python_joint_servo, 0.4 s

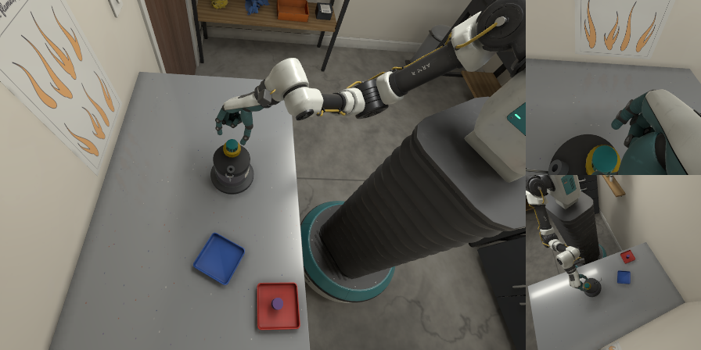R joints 13 23 106 6 -78 63, 528 -370 1023, 33 28 -90, 64 -77 0, 37, tips 16 11 125, 15 82 126, 6 43 74, -10 40 66, -21 40 59. Torso joints 461. Base. Camera 684 39 1605, -27 -40 -88, -90 43 9
arm.servo_j([0.225, 0.403, 1.846, 0.112, -1.354, 1.096])
arm.gripper.move(0.037)
arm.move_thumb(0.016, 0.011, 0.125)
arm.move_index(0.015, 0.082, 0.126)
arm.move_middle(0.006, 0.043, 0.074)
arm.move_ring(-0.010, 0.040, 0.066)
arm.move_little(-0.021, 0.040, 0.059)
torso.move(0.461)
base.move(0.000, 0.000, 0.000)

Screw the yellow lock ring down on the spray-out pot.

arm.servo_j([0.396, 0.240, 1.710, -0.157, -1.572, 0.848])
arm.move_middle(0.007, 0.044, 0.074)
